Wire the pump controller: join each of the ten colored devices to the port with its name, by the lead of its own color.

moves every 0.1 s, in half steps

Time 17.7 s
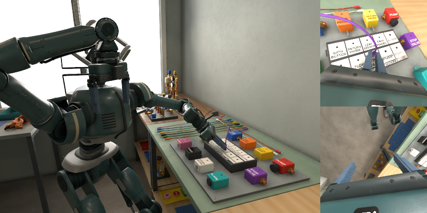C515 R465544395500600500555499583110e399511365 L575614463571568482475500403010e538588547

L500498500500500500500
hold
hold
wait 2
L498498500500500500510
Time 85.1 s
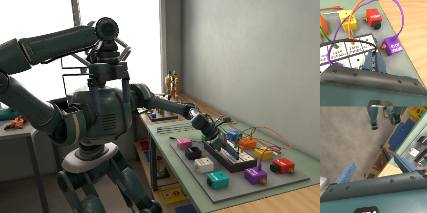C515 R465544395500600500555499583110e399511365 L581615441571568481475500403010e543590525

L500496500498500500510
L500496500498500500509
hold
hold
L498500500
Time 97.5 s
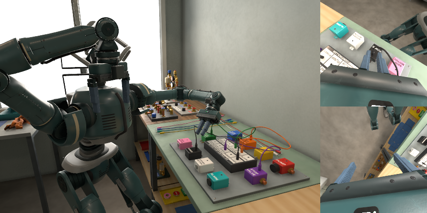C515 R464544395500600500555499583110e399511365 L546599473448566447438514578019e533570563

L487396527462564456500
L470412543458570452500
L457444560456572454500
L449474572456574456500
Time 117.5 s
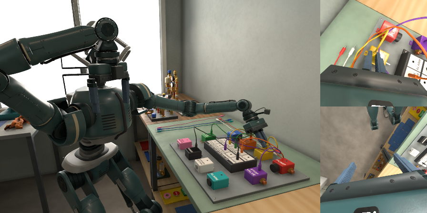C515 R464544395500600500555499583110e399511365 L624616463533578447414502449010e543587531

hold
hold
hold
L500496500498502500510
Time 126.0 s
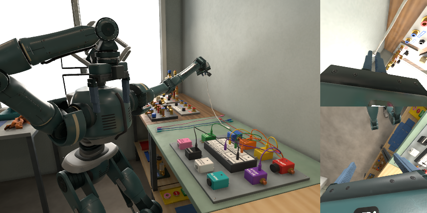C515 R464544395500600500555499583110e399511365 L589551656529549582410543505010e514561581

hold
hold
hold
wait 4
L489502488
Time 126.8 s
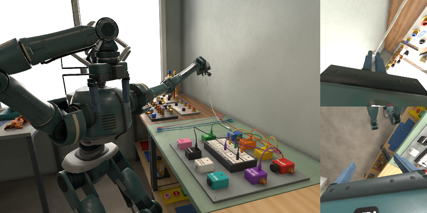C515 R464544395501600500555499583110e399511365 L589551656529549582410543506010e514561581

L475504471500502502500e449506534
L454506452501512512500e424508543
L437512431501522526500
L422516415504536542500
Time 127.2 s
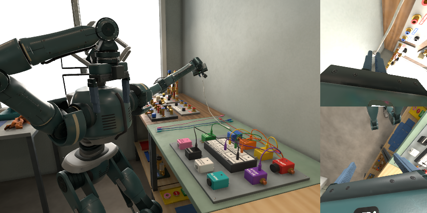C515 R465544395500600500555499583110e399512365 L582553647531550581408538512010e499562589

L414516404506550556500
L414516402507560560500
L416516400509566562500
L418516404513570563500
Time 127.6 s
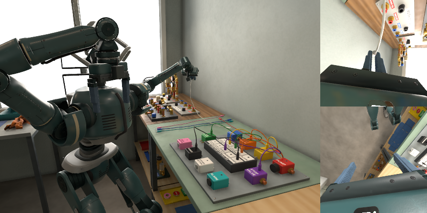C515 R464544395500600500555500583110e399511365 L561557623539561569416492554010e477562594

L420516409515576561500
L424516411518580557500e426510499
L428516413520584553500
L435518417524588551500
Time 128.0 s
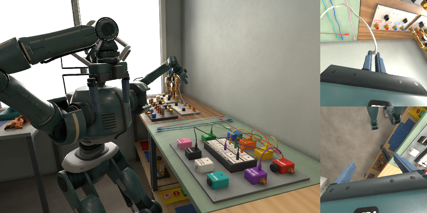C515 R464544395500600500555499583110e399511365 L545561604546571553471456585010e460563594

L446518416526592547500
L466518412526594541500e474512495
L488520409526594537500e502510500
L514520405529596531500e526502505
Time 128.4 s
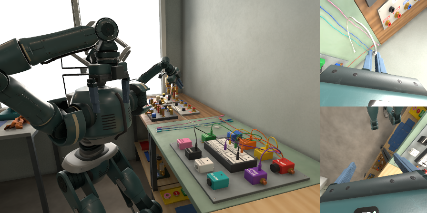C515 R464544395500600500555499583110e399511365 L537565584552579533545442567010e454565593

L534520399531598525500e546496508
L548522400531596519500e562496509
L556520400529596515500
L558520396530594509500
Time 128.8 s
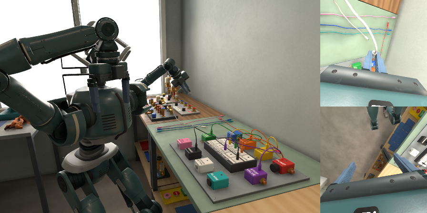C515 R464544395501600500555499583110e399511365 L545569565555582515582443512010e467563595

L555520394530594503500
L551518390530594497500
L547518388530592493500e583500489
L543520386530590489500e583502486
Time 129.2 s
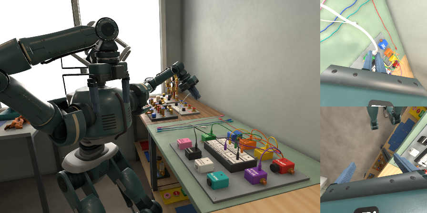C515 R464544395501600500555499583110e399511365 L559574538556583492560453436010e484562593

L541520384529590485500e579500481
L537520381529588479500
L533522377527586475500
L527526377527584473500
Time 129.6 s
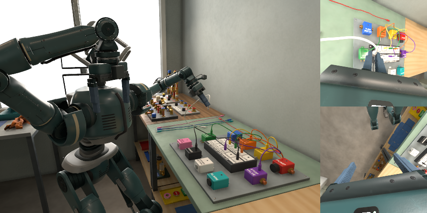C515 R464544395501600500555499583110e399511365 L567579511554579472498468405010e502562588

L525534379525580469500
L519558393523574467500
L510582412521568467500
L496590448515552473500
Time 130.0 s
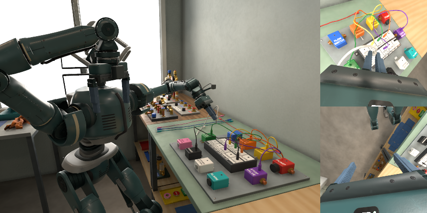C515 R464544395501600500555499583110e399511365 L571592487551574456441493419010e515563580

L487584479509532480500
L486564497504516490500
L494544502
L498524502500500500500
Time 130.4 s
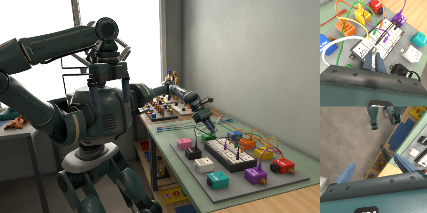C515 R464544395501600500555499583110e399511365 L568605485550571451429502430010e514563581

L500512502
L500504502
hold
hold
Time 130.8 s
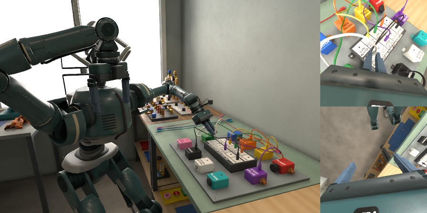C515 R464544395501600500555499583110e399511365 L568608485550571451429501430010e514563581

hold
hold
hold
L500498500
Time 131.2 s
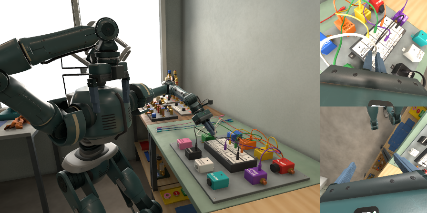C515 R464544395500600500555499583110e399511365 L568608485550571451429501430010e514563581

hold
hold
hold
L502510502498498500500
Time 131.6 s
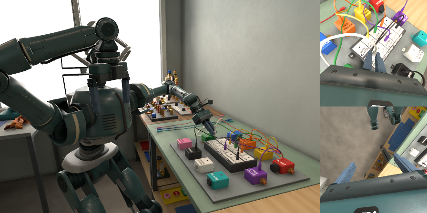C515 R464544395501600500555499583110e399511365 L568608485550571451429501429010e514563581

L504522504
L502524504
L500520502
L500518502
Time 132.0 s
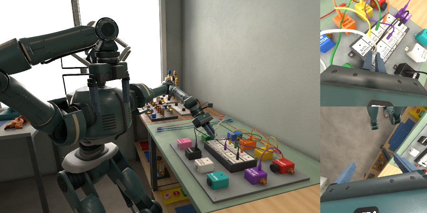C515 R464544395501600500555499583110e399511365 L569613486551571451430501429010e514563581

L498518500
L500520500
L500524500
L500526500
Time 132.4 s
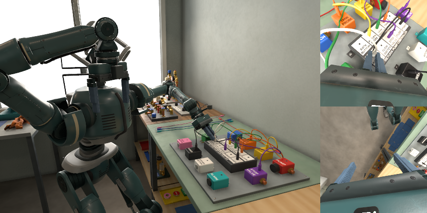C515 R464544395501600500555499583110e399511365 L568615486552569450429501429010e514563581

L500530500
L500530500
hold
hold
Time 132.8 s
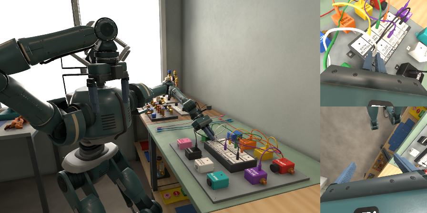C515 R464544395501600500555499583110e399511365 L568615485552568449429502429010e514563582

hold
L500534500
L500540500
L500540502
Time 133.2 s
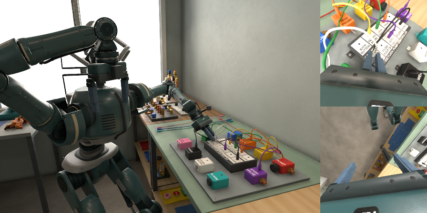C515 R464544395501600500555499583110e399511365 L569616485553567449429502429010e514563581

hold
hold
L498544502
L498550502
L498550504
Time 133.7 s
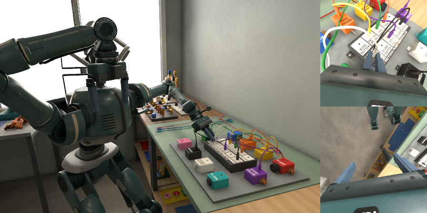C515 R464544395501600500555499583110e399511365 L569616485554566448429502429010e514563582

hold
hold
L498536502504500506500
L498522500500500500500
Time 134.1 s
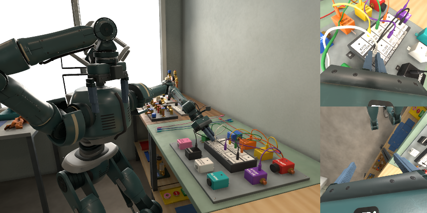C515 R464544395501600500555499583110e399511365 L569616485554566448429502429010e513563582

L500510500
L500500500
L500496500
L500492500
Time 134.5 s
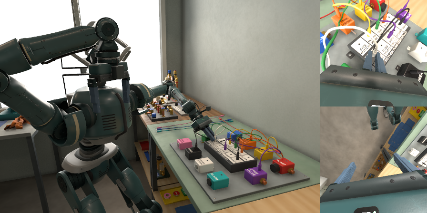C515 R465544395500600500555499583110e399512365 L569616485554566448429502429010e513563582

hold
hold
L500494500
L500498500500500500510
hold
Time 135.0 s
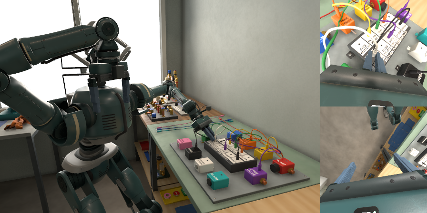C515 R465543395500600500555500583110e399511365 L569615485553567448429502429012e513563582

hold
hold
hold
L500494500504498504500
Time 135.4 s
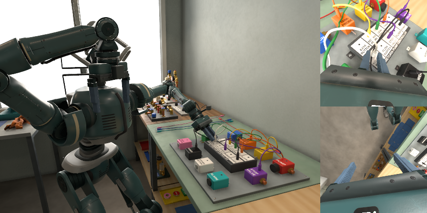C515 R464544395500600500555499583110e399511365 L569615485553567449429502429020e513563582

L500488500506492510500
L500490500504474508500
L500496500502456502500
L500498500500446500500
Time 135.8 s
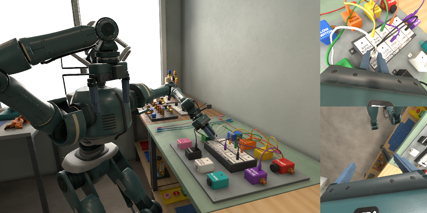C515 R464544395501600500555499583110e399511365 L569613485559571461444501417020e518565579

L502500500500446500500
L502504500500446500500e558520444
L500504500500448500500
L500502502500456498500
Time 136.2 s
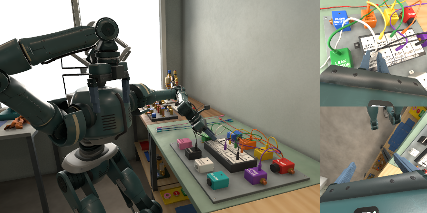C515 R464544395500600500555499583110e399512365 L569613485570570487481500402020e530570567

L500504502502464500500
L500504502502476500500
L500502500500488500500
hold
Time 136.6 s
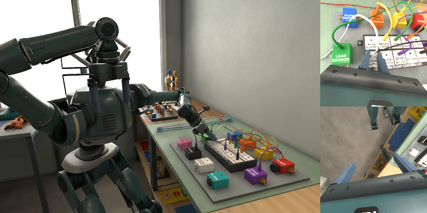C515 R464544395501600500555499583110e399512365 L569614485571570500500500400020e535573560

hold
hold
L496502500498488506500
L494502498497474514500
L494502496497464518500
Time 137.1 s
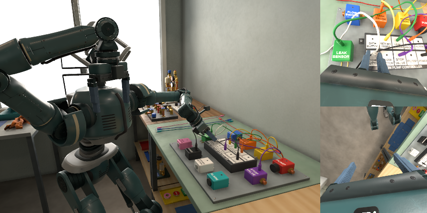C515 R464544395501600500555499583110e399512365 L568614485569572504507499400020e537573556

L494502498495460518500
L494502498497462516500
L494502496497468512500
L496508498500482506500
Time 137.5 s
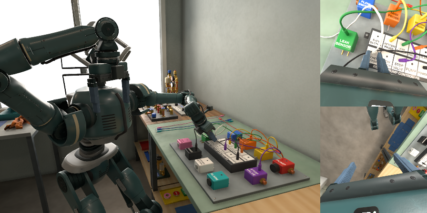C515 R464544395500600500555499583110e399512365 L567615484554581521537499407020e541575547

L500514500500494502500
L504512502
L506506504
L514502507
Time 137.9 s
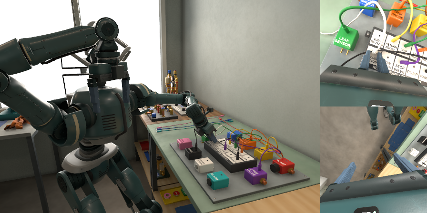C515 R464544395501600500555499583110e399512365 L568617485553582523540500408020e541576547

L524502509
L529502513
L529502513
L522502511
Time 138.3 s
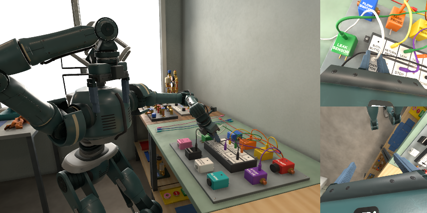C515 R464544395501600500555499583110e399512365 L573617487553582523540500408020e540575549

L508500502500500498500
L498498498502500494500
L488494495504500490500
L482492493507500484500
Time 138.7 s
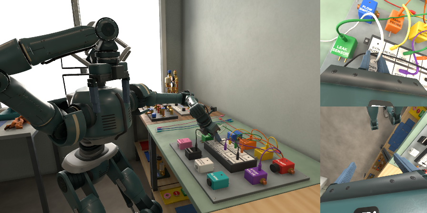C515 R464544395500600500555499583110e399512365 L573616487556579524540500408020e541575548

L482492491509500482500
L484492491507500484500
L488494495504500490500
L494496498502500494500
